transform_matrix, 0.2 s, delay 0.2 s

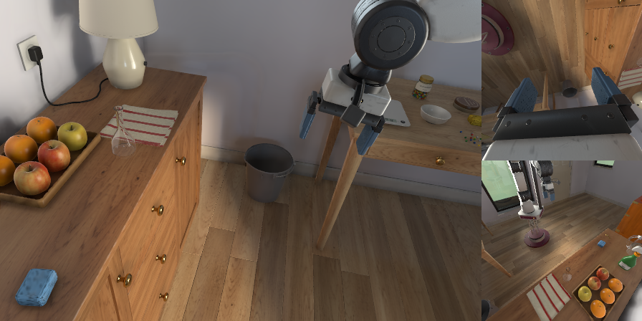R 563 495 552, 9 9 -99, 70 71 13, 94. Camera 277 945 874, 59 -51 -62, -59 -80 10
matrix: -0.711 0.697 0.094 0.563 0.703 0.706 0.088 0.495 -0.005 0.129 -0.992 0.552; gripper: 0.094

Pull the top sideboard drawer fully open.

matrix: -0.861 0.470 0.195 0.629 0.500 0.852 0.155 0.510 -0.094 0.231 -0.968 0.476
